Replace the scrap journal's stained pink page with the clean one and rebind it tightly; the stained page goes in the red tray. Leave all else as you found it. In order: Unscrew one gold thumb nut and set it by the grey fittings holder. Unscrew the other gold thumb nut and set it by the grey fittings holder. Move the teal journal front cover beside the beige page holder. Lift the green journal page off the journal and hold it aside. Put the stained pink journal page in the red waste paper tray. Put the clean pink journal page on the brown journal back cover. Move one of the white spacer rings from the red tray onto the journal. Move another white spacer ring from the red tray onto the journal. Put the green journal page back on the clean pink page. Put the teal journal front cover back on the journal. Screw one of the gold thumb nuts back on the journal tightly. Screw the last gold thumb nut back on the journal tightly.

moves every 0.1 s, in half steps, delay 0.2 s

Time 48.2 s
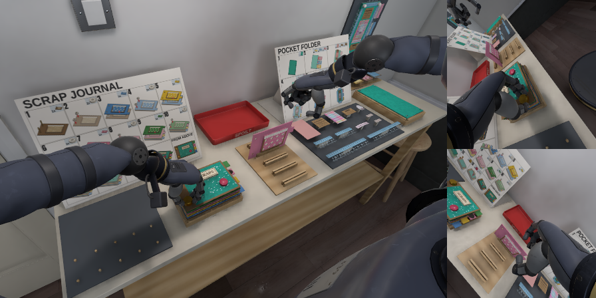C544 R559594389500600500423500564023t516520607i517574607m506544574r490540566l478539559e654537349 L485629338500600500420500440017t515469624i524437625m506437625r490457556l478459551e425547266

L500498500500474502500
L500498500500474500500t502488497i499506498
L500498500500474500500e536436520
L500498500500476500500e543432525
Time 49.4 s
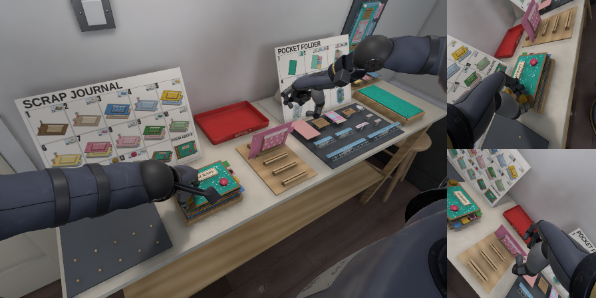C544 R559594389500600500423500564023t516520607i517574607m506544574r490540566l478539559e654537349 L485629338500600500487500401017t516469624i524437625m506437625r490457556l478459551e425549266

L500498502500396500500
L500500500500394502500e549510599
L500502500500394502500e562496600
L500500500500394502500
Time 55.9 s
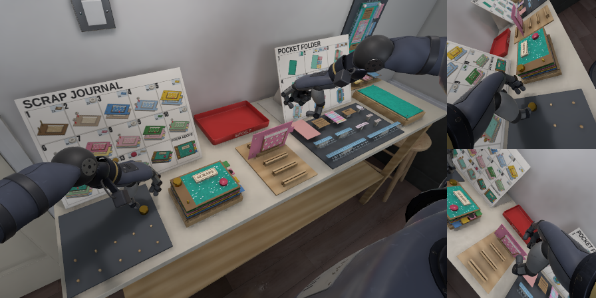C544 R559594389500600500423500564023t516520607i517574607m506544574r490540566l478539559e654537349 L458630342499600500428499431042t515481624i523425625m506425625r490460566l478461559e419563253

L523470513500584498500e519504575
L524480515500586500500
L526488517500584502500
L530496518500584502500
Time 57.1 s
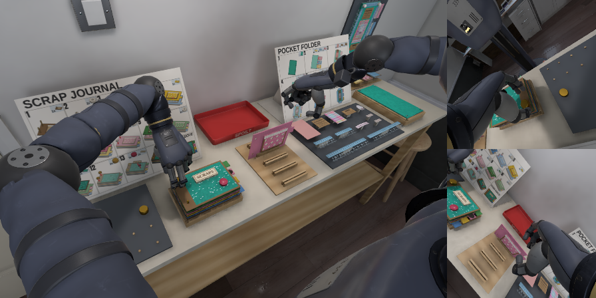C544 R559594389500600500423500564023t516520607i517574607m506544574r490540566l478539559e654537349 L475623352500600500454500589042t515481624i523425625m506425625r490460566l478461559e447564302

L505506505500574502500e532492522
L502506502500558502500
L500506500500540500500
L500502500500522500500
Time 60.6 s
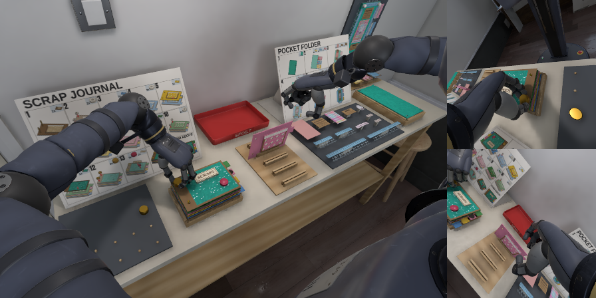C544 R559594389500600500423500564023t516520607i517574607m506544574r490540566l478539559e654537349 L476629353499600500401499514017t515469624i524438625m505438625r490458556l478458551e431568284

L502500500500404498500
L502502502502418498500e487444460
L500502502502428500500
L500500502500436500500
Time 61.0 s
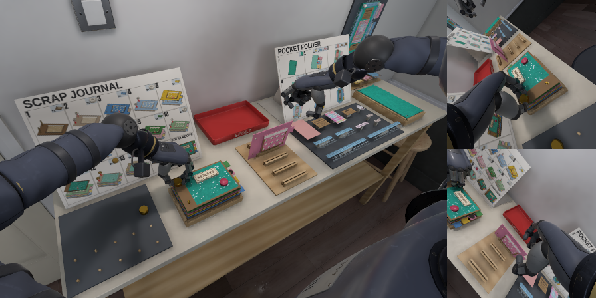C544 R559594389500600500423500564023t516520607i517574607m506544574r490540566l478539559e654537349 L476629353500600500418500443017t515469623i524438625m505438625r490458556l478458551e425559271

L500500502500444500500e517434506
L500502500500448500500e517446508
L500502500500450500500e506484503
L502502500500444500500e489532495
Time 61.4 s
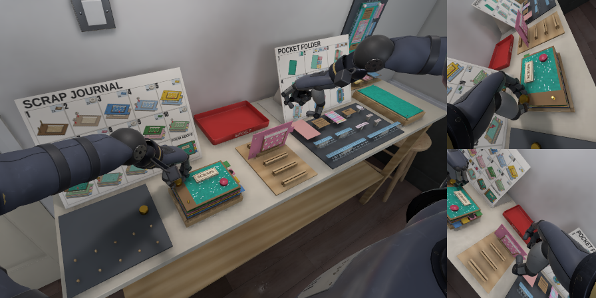C544 R559594389500600500423500564023t516520607i517574607m506544574r490540566l478539559e654537349 L476629353499600500451500413017t515469623i524438625m505438625r490458556l478458551e427546271

L500502500500432500500e486560500
L498500502500424500500
L498500502500412500500
L500500502500398500500e527516562
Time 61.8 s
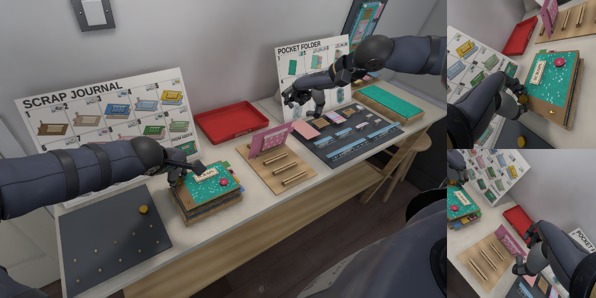C544 R559594389500600500423500564023t516520607i517574607m506544574r490540566l478539559e654537349 L477629353500600500493500400016t515469623i524438625m505438625r490458556l478458551e426554272

L500500502502390500500
L498500502500388502500e552510587
L498500502500388502500e562510588
L498500502500388502500
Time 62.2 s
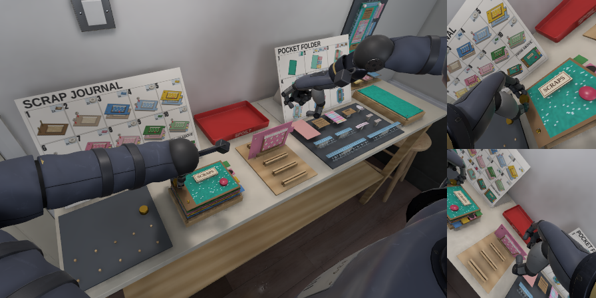C544 R559594389500600500423500564023t516520607i517574607m506544574r490540566l478539559e654537349 L477629353501600501562500421016t515469623i524438625m505438625r490458556l478458551e433557287

L498500500498388500500e560508568
L498502500498388500500e569476563
L498500500498388500500e562482552
L498500498498390500500e554490541
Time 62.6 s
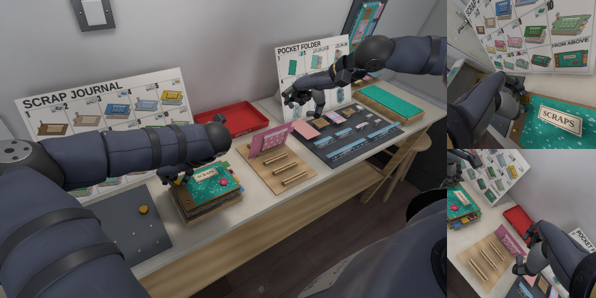C544 R559594389500600500423500564023t516520607i517574607m506544574r490540566l478539559e654537349 L477629354501600501600499491016t515469623i524438625m505438625r490458556l478458551e446557301

L498500498498420500500e539488527
L500498500498464500500
hold
L500500498m501511495r500499499
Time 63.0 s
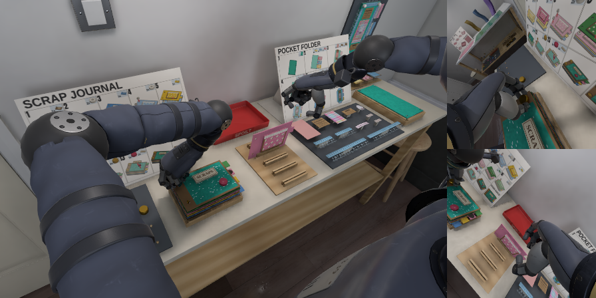C544 R559594389500600500423500564023t516520607i517574607m506544574r490540566l478539559e654537349 L476629354500600500584500554016t515469623i524438625m505438625r490458556l478458551e454555307

Lt502479493m500510495
L500500498500504500500t501490497i499505498m500505498
L498498500500508500500t499500500i500499500m499500500r500501500
L498498500500518500500t500502500i500498500m500498500
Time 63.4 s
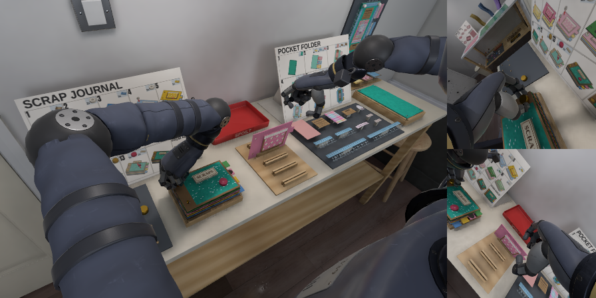C544 R559594389500600500423500564023t516520607i517574607m506544574r490540566l478539559e654537349 L476629354500600500584500554017t516469624i524438625m505438625r490457556l478458551e454555307

L498498500500532500500t499503500i500497500m500497500
L500500500500560500500t500503500i500496500m500496500
L500500500500588500500t499504500i500495500m500494500r500500503l500501501e473470473
L500500498500604500500i500496500m501496500r500501503l501502505
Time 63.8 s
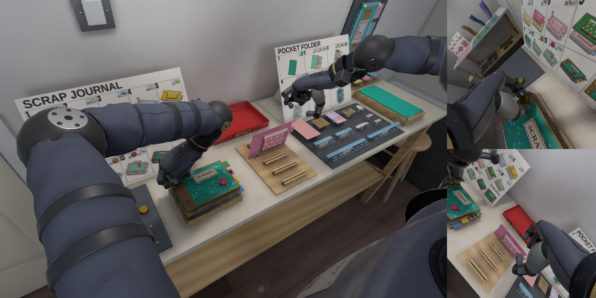C544 R559594389500600500423500564023t516520607i517574607m506544574r490540566l478539559e654537349 L476629354500600500595500530024t515473624i524434625m505435625r490458556l478458551e452553305

L500500498500608500500i500497500m501497500r500501507l500501503e456466450
L500500498500608500500l500502505
L500498500500610500500l500501504e444480431
L500500500500610500500r500500502
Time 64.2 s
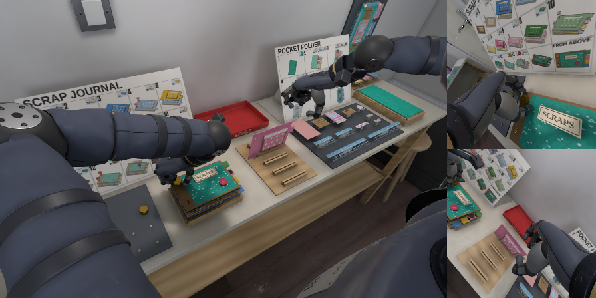C544 R559594389500600500423500564023t516520607i517574607m506544574r490540566l478539559e654537349 L476629354500600500589500454031t515476624i524430625m506430625r490459562l478460555e443546295

L500500500502608498500r500500502e443494419
L500500498500606498500r500500502l501500501
L500500498500602500500e467486436
L498500502500586498500r500500501l500500501
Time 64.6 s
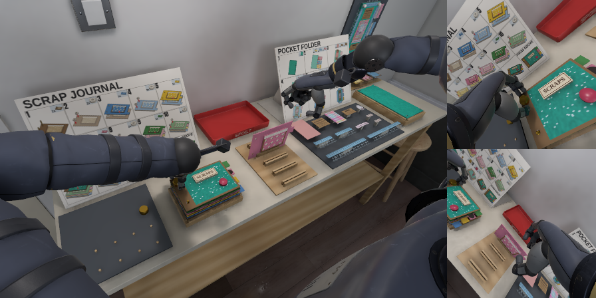C544 R559594389500600500423500564023t516520607i517574607m506544574r490540566l478539559e654537349 L477629353499600499528499404031t515476624i524430625m506430625r490459565l479461559e432544279

L498500502500562498500
L500500502500544498500e510468497
L498500500500540498500
L498500502500538500500t500497500i500501500m500501500
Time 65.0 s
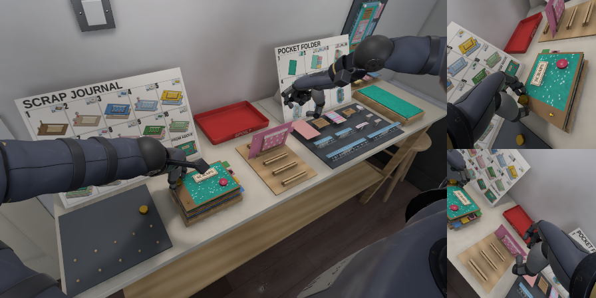C544 R559594389500600500423500564023t516520607i517574607m506544574r490540566l478539559e654537349 L477629353500600500478499403031t515476624i524430625m506430625r490459566l478461559e431539274

L498498502502538500500t501490498i499504499m500504499r500500498l501500498e493512495
L500500502500542500500t501485497i499507499m500507498r500500497e464564480
L498502500500548500500t500503501i500499501m500499501r500500501l500500501
L498500500500550500500t499506501
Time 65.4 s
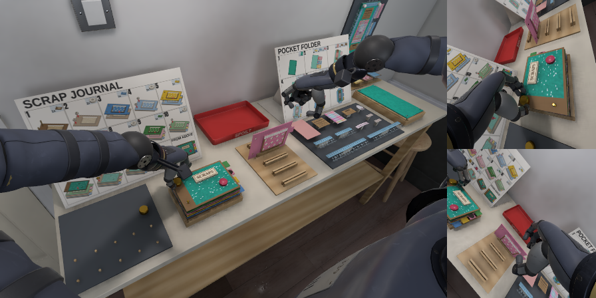C544 R559594389500600500423500564023t516520607i517574607m506544574r490540566l478539559e654537349 L477629354499600500451500413023t515471623i523433624m506434624r490459564l479461558e430541273

L500498502500550500500t499509502
L502500500500558500500t499504501
L500500498500576500500t500501500
L500500498500590500500t500499500e517550546
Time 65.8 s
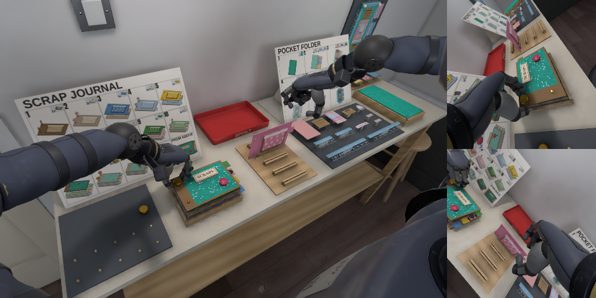C544 R559594389500600500423500564023t516520607i517574607m506544574r490540566l478539559e654537349 L476629354499600500422500438033t515478625i523430626m506430626r490459566l478461560e425556272

L500500500500600500500
L502500502500606500500t500499500e545522578
L502502500500610500500
L500500500500610502500e564508586
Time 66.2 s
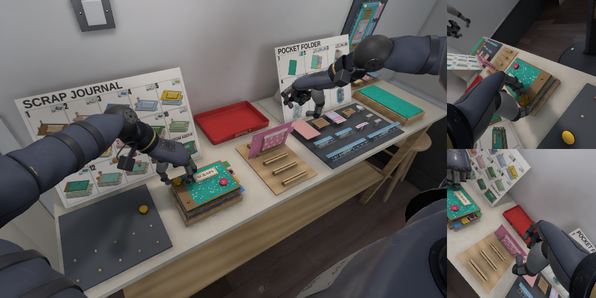C544 R559594389500600500423500564023t516520607i517574607m506544574r490540566l478539559e654537349 L476629353500600500400500504032t515477625i523430626m506430626r490459566l478461560e431565284

L498500500500610502500
L498500502500610504500e572494573
L500502500500610504500
L498500502500610504500e559488547
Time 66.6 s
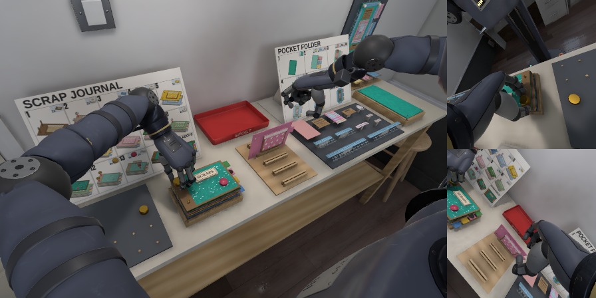C544 R559594389500600500423500564023t516520607i517574607m506544574r490540566l478539559e654537349 L477629353501600501434500575032t515477625i523430626m506430626r490459566l478461560e444567301

L498500502500610504500
L498500502502600504500e534476522
L498500500502562504500
hold
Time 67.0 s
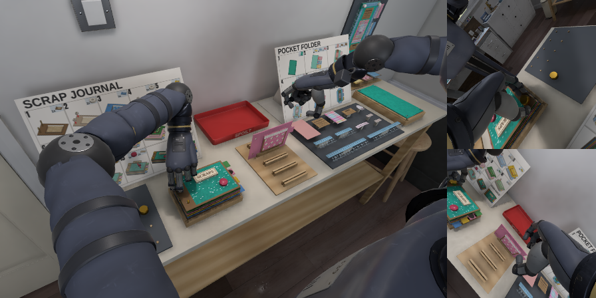C544 R559594389500600500423500564023t516520607i517574607m506544574r490540566l478539559e654537349 L477629353501600500506500600031t515477625i523430626m506430626r490459566l478461560e454564308

hold
hold
L500500500500500500500
L500500500t500494500i500507500m500506500
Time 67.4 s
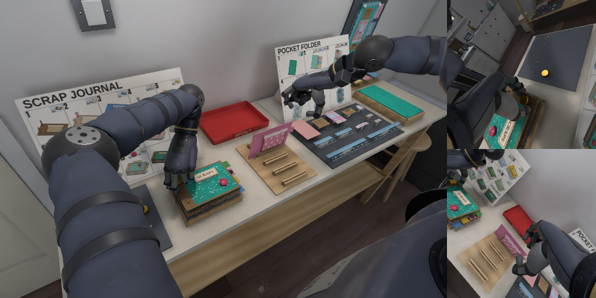C544 R559594389500600500423500564023t516520607i517574607m506544574r490540566l478539559e654537349 L476629353500600500516500599032t515477625i523430626m506430626r490459566l478461560e455563309

hold
Lt500494500i500507500m500506500
Lt500497499i500502499m500501499l501500499
Lt500493498i500503499m500502499r500500498l501500498
Lt501488497i499505498m500504498r500500497l501500497
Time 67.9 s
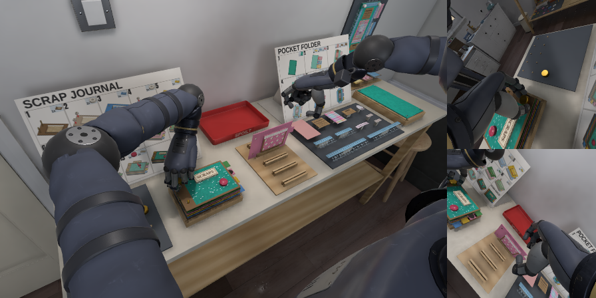C544 R559594389500600500423500564023t516520607i517574607m506544574r490540566l478539559e654537349 L476629354500600500516500599020t515472624i524437625m506436625r490459566l479461559e455563309

L500500500500490500500t501486496i499507498m500506498
L500500498500452500500r500500497l500500497
L500500498500416500500t501487496i499508497m500507497r500500497
Re500498500 L500498500500398500500l500500498e463514473
L500498500500394500500i499507498r500500497l501499498
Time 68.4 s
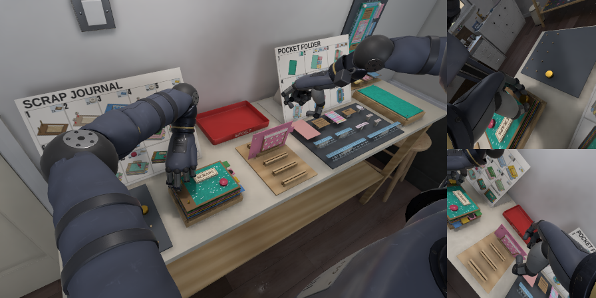C544 R559594389500600500423500564023t516520607i517574607m506544574r490540566l478539559e654537349 L476629353500600500483500599018t515470624i524438625m506437625r490460562l479461556e452565307

Re500500500 L500498498500394498500e442504449
L500498498500396498500t502487496r500500497l500499498
L500498498502396500500e434498430
L500498500502394500500r499499498l500500498
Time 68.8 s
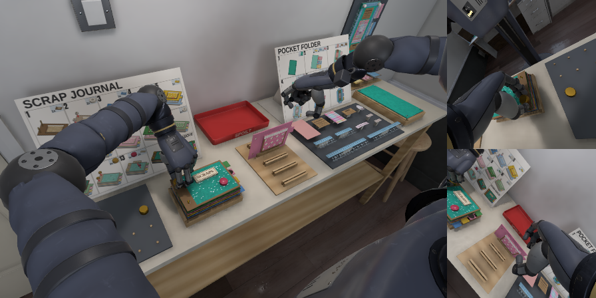C544 R559594389500600500423500564023t516520607i517574607m506544574r490540566l478539559e654537349 L476629353500600500419500559017t514470624i524438625m506437625r491460559l479460554e441567297

L500498500502394498500e441486418
L500498500502394498500
L500498500502394500500t503487497r500499499l500499499e459466423
L500498500502398500500
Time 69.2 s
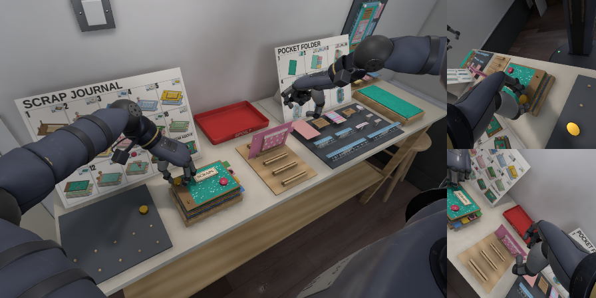C544 R559594389500600500423500564023t516520607i517574607m506544574r490540566l478539559e654537349 L476629353499600500401499485017t515470624i524438625m506437625r490459557l479460552e429564280

L500498500502412498500e487440456
L500498500502426498500t501487496r500499499
L502498500500434500500e522408503
L500498500500442500500
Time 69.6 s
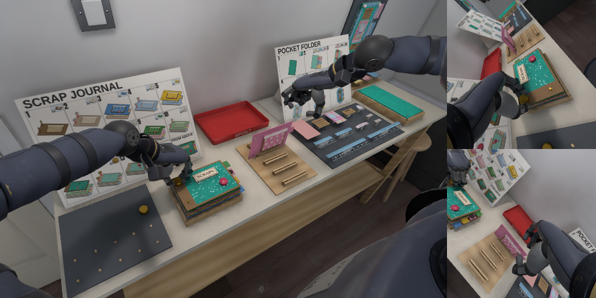C544 R559594389500600500423500564023t516520607i517574607m506544574r490540566l478539559e654537349 L476629353500600500431500427017t516470624i524438625m506437625r490458556l478459551e426552271

L500498500500452500500e532428516
L500498500500456500500e515470508
L500498500500458498500e494510497
L500500500500454498500e481540492
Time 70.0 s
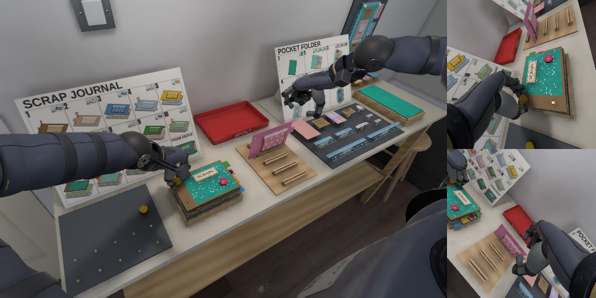C544 R559594389500600500423500564023t516520607i517574607m506544574r490540566l478539559e654537349 L477629353499600500463499407017t515470624i524438625m506437625r490457556l478458551e431538274

L500500500500434500500e472580495
L500498502500410502500e486576516
L498498502502398500500
L500498502502394500500
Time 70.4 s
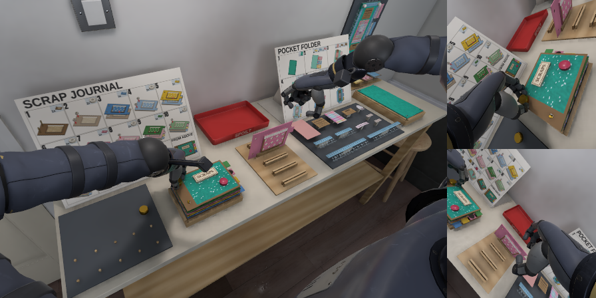C544 R559594389500600500423500564023t516520607i517574607m506544574r490540566l478539559e654537349 L476629353500600499510499400017t515470624i524438625m506437625r490457556l478458551e427551274

L500498502500394500500e547504580
L500498502500394502500
L500498500498394502500e565496582
L500498500498392500500
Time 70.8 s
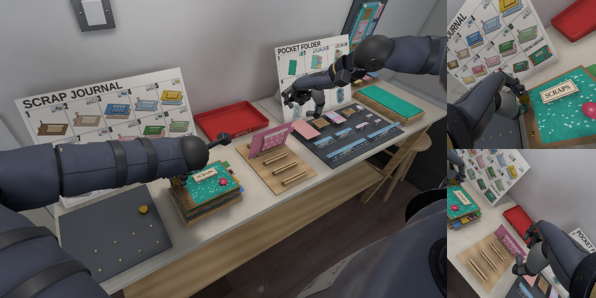C544 R559594389500600500423500564023t516520607i517574607m506544574r490540566l478539559e654537349 L476629354501600501576500435017t515470624i524439625m506437625r490457556l478458551e436554289

L500498500498394502500e557512561
L500498500498394502500e560504556
L498498500498394500500e551506544
L500498498498398500500e546500536
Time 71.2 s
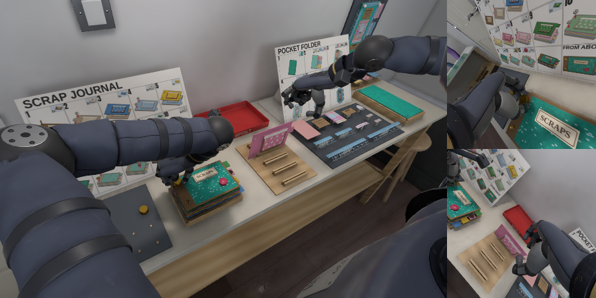C544 R559594389500600500423500564023t516520607i517574607m506544574r490540566l478539559e654537349 L476629354500600501600500508017t515470624i524439625m506437625r490457556l478458551e448555302

L500498498498432500500t503486496
Le515492510
hold
L500498498500500500500
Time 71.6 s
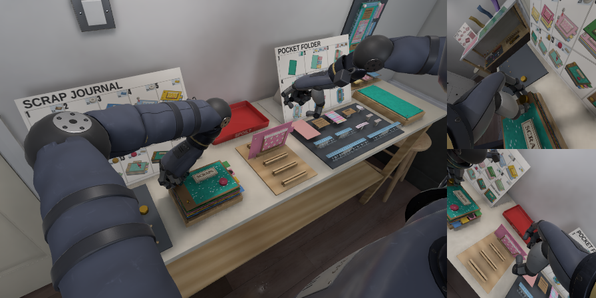C544 R559594389500600500423500564023t516520607i517574607m506544574r490540566l478539559e654537349 L476629354500600500584500554017t515470624i524439625m506437625r490457556l478458551e454555307

hold
Lt502489497i499505498m500505498
L500498500500512500500t501496499i499502499m500502499
L498500500500528500500t500501500i500499500m500499500
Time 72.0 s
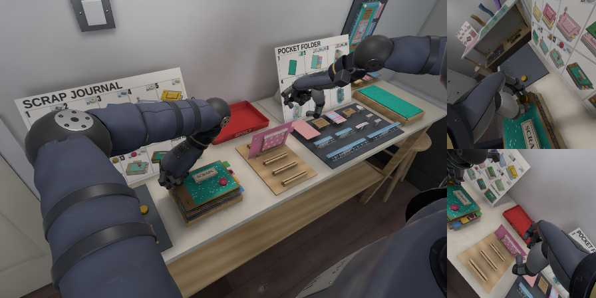C544 R559594389500600500423500564023t516520607i517574607m506544574r490540566l478539559e654537349 L476629354500600500584500554017t516470624i524439625m506437625r490457556l478458551e454555307

L498500498500560500500t500502500i500498500m500498500
L500498500500592500500t499503500i500497500m500497500e471468470
L500498498500608500500t499504500i500496500m500496500
L500500498500610500500t499504500i500494500m500496500r500502503l500502502e454466450
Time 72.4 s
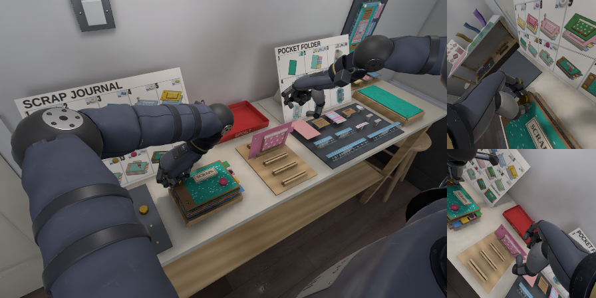C544 R559594389500600500423500564023t516520607i517574607m506544574r490540566l478539559e654537349 L476629354500600500599500515022t516473624i524436625m506435625r490457556l478458551e451551304

L500500498500610500500m500496500r500502506l500502505
L500500500500610500500r500502506l501502505e442480431
L500500500500610500500r500500503l500500502
L500500500500610498500m500499501r500500502l500500502e444492417
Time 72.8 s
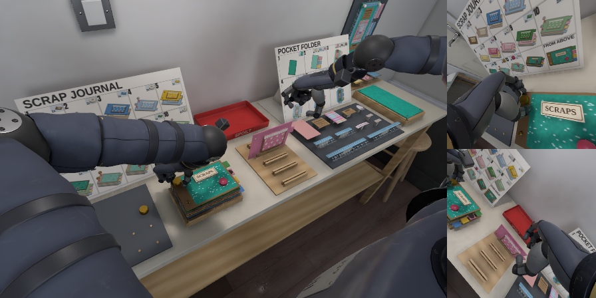C544 R559594389500600500423500564023t516520607i517574607m506544574r490540566l478539559e654537349 L476629354500600500578500438031t515476624i524430625m506430625r490460561l478461555e440546292

L500500498500606498500r500500502l500500502
L500500498500602498500e466490433
L498500500500582498500r500500502l501500502
L498498502502558498500r500500502
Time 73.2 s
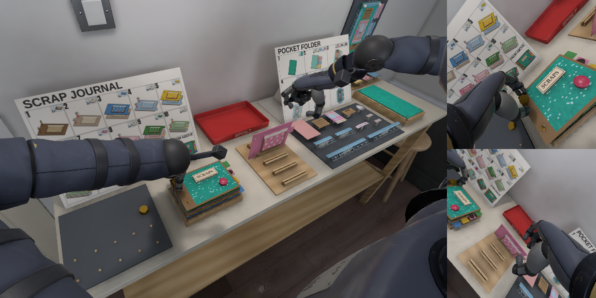C544 R559594389500600500423500564023t516520607i517574607m506544574r490540566l478539559e654537349 L477629353499600499511499401032t515477624i524430625m506430625r490460564l478461558e430544276

L500500502500544498500r500500502l500500502e509468495
L500500502500540500500l500500501
L498498502500538500500
L498500502500538500500e506490503
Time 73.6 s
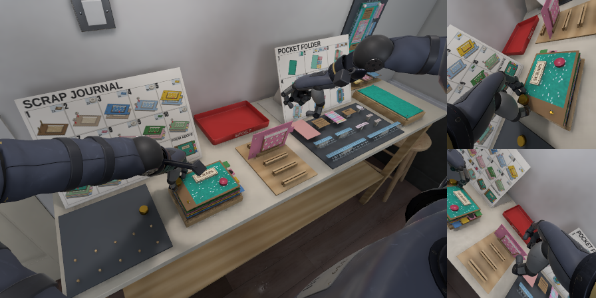C544 R559594389500600500423500564023t516520607i517574607m506544574r490540566l478539559e654537349 L476629353499600500473500404032t515477624i524430625m506430626r490460566l479461560e431538274

L498498502500540500500e481530488
L500500500500542500500
L498500498500544500500
L500500498500544500500
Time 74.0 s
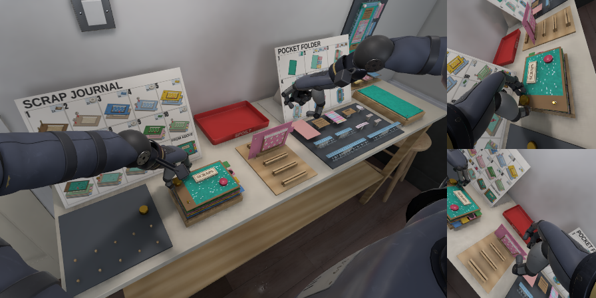C544 R559594389500600500423500564023t516520607i517574607m506544574r490540566l478539559e654537349 L476629354499600500447500415032t515477624i524430625m506430626r490460566l479461560e429543273

L500500500500548500500
L500500500500564500500e494562513
L500502500500582500500
L500502500500596500500e522548555
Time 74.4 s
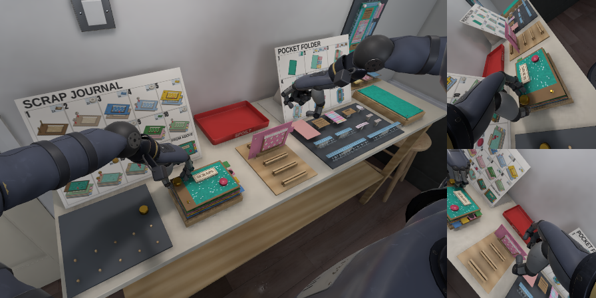C544 R559594389500600500423499564023t516520607i517574607m506544574r490540566l478539559e654537349 L476629353499600500419499441032t515477624i524430625m506430626r490460566l479461560e426556272

L500500500500606500500
L502498500500610500500e548526582
L502500500500612500500
L500500500500612502500e568506587
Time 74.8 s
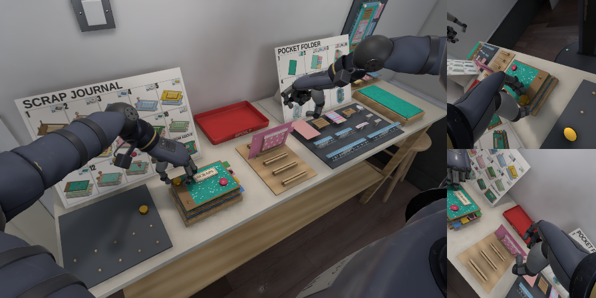C544 R559594389500600500423500564023t516520607i517574607m506544574r490540566l478539559e654537349 L476629353500600501401500512032t515477624i524430625m506430626r490460566l479461560e432565286

L500502500500612502500
L498500502500610504500e570494569
L498500502500610504500
L498498500500612504500e555480543
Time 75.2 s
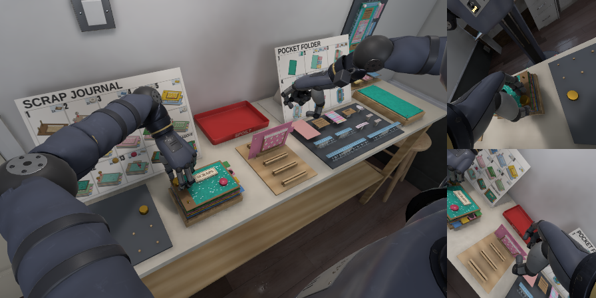C544 R559594389500600500423500564023t516520607i517574607m506544574r490540566l478539559e654537349 L477629353502600501441500581032t515477624i524430625m506430626r490460566l479461560e446567302

L498500500500612504500
L498500502502584504500
L498500502502540504500
hold
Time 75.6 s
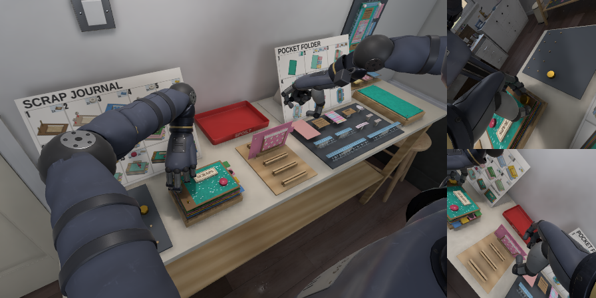C544 R559594389500600500423500564023t516520607i517574607m506544574r490540566l478539559e654537349 L477629353501600500511500599032t515477624i524430625m506430626r490460566l479461560e454564308

hold
Lt500499500m500501500
Lt500495500i500504500m500506500
hold
Lt500496500i500504500m500506500
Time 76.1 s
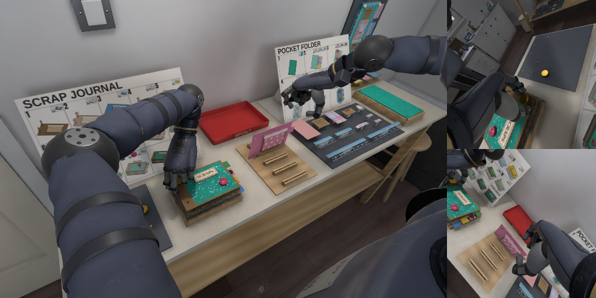C544 R559594389500600500423500564023t516520607i517574607m506544574r490540566l478539559e654537349 L476629353500600500516500599031t515476624i524430625m506430626r490460566l479461560e455563309

Lt499496500i500504500m500504500
Lt500498500i500502500m500501500
Lt500495499i499501500m500503499r500500499l500500499
Lt501490497i499503499m500505497r500500497l500500497
